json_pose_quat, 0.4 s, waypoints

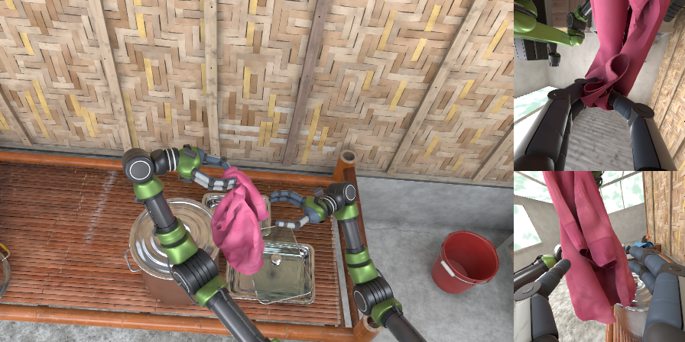R 548 267 628, -15 98 9, 97 17 -18, 84, tips 0 -51 146, 12 51 147, -12 50 147. L 501 409 834, -30 -94 -12, 95 -31 0, 0, tips 0 8 145, 12 -8 148, -12 -8 149. Camera -176 384 1783, 60 -3 -80, 4 -100 7
{"right": {"position": [0.548, 0.267, 0.628], "rotation": [0.602, -0.482, -0.470, -0.430], "gripper": 0.084, "thumb": [0.000, -0.051, 0.146], "index": [0.012, 0.051, 0.147], "middle": [-0.012, 0.050, 0.147]}, "left": {"position": [0.501, 0.409, 0.834], "rotation": [0.392, 0.606, 0.439, -0.535], "gripper": 0.000, "thumb": [0.000, 0.008, 0.145], "index": [0.012, -0.008, 0.148], "middle": [-0.012, -0.008, 0.149]}}

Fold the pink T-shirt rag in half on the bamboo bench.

{"right": {"position": [0.547, 0.271, 0.629], "rotation": [0.619, -0.503, -0.450, -0.401], "gripper": 0.085, "middle": [-0.012, 0.051, 0.147]}, "left": {"thumb": [0.000, -0.022, 0.126], "index": [0.012, 0.018, 0.134], "middle": [-0.012, 0.020, 0.133]}}
